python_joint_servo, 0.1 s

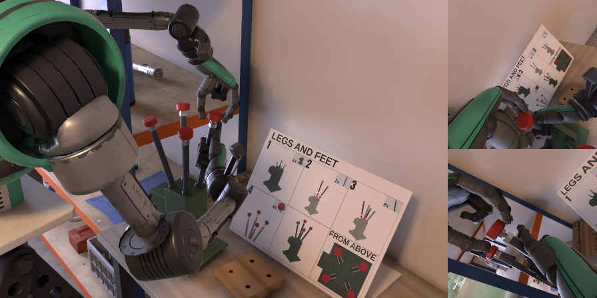R joints 18 13 -34 66 137 -41 -16, 486 46 318, -13 97 19, 98 16 -14, 0, tips 64 98 77, 23 44 56, 5 45 53, -13 44 54, -28 41 61. L joints 75 22 -80 86 61 -73 34, 511 -14 393, -17 12 -98, -85 48 21, 35, tips 15 -22 124, 24 -72 125, 6 -72 126, -10 -40 65, -22 -40 59. Torso joints 438. Base. Camera -284 -741 897, 66 58 -48, 66 -75 1
right.servo_j([0.306, 0.235, -0.586, 1.144, 2.384, -0.723, -0.280])
right.gripper.move(0.000)
right.move_thumb(0.064, 0.098, 0.077)
right.move_index(0.023, 0.044, 0.056)
right.move_middle(0.005, 0.045, 0.053)
right.move_ring(-0.013, 0.044, 0.054)
right.move_little(-0.028, 0.041, 0.061)
left.servo_j([1.318, 0.381, -1.405, 1.494, 1.071, -1.267, 0.597])
left.gripper.move(0.035)
left.move_thumb(0.015, -0.022, 0.124)
left.move_index(0.024, -0.072, 0.125)
left.move_middle(0.006, -0.072, 0.126)
left.move_ring(-0.010, -0.040, 0.065)
left.move_little(-0.022, -0.040, 0.059)
torso.move(0.438)
base.move(0.000, 0.000, 0.000)

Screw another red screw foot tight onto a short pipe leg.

right.servo_j([0.308, 0.253, -0.603, 1.169, 2.364, -0.695, -0.263])
right.move_thumb(0.064, 0.096, 0.080)
right.move_index(0.023, 0.047, 0.056)
right.move_middle(0.005, 0.047, 0.052)
right.move_ring(-0.013, 0.046, 0.052)
right.move_little(-0.028, 0.042, 0.060)
left.servo_j([1.338, 0.278, -1.448, 1.484, 0.868, -1.510, 1.131])
left.move_thumb(0.015, -0.021, 0.124)
left.move_middle(0.006, -0.071, 0.126)
left.move_ring(-0.010, -0.040, 0.066)
left.move_little(-0.021, -0.039, 0.059)
